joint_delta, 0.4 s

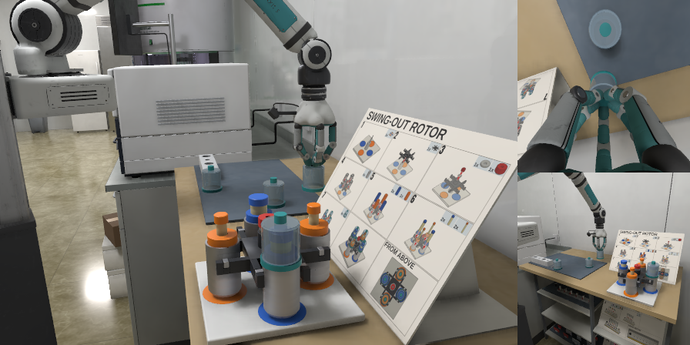R joints 31 50 88 1 42 -28, 575 -305 129, 0 0 -100, 100 -7 0, 12, tips 0 -14 147, 13 -4 146, 8 11 147, -9 12 147, -14 -4 146. Torso joints 839. Base. Camera -86 -1059 376, 53 80 -27, 83 -56 -3

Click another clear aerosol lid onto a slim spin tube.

R540401556500544461488t500514493i483505489m488485489r512485489l518505489
